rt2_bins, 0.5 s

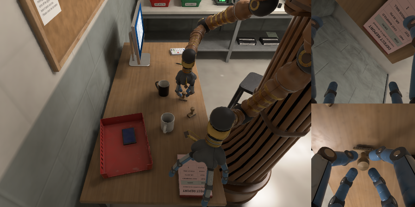R 426 -172 811, 0 0 -100, 62 -79 0, 38, tips 0 -28 179, 30 0 179, 0 30 179, -30 0 179. L 431 450 919, 19 32 -93, 2 -95 -32, 195, tips 0 110 179, 110 0 179, 0 -110 179, -110 0 179. Camera 588 765 1670, 2 -69 -72, -100 -2 -1

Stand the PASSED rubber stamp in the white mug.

0 128 128 122 128 129 128 232 128 136 128 122 128 128 128 121 128 134 128 128 128 128 128 128 128 128 0 128 128 128 128 128 128 128 128 128 128 128 128
